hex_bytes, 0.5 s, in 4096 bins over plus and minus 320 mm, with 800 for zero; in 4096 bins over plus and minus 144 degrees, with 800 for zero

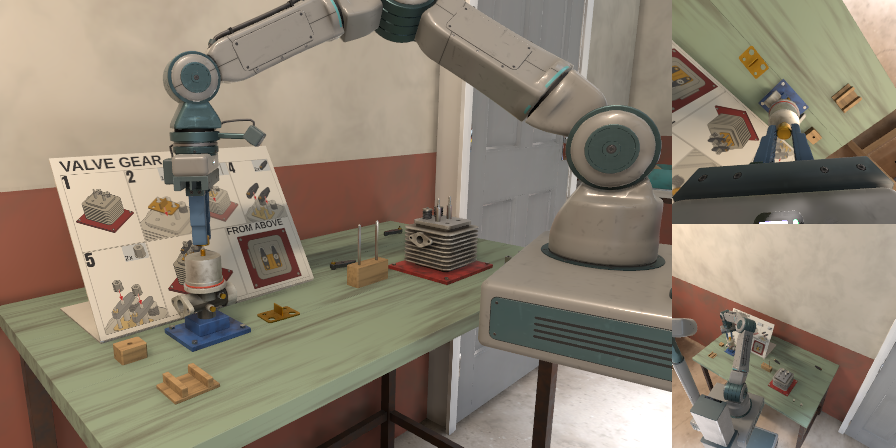R -201 178 749, 1 100 -1, 8 -1 -100, 21. Base. Camera 336, 0 21 98, 100 0 0

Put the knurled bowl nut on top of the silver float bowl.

8057FC832800800800E64800800800
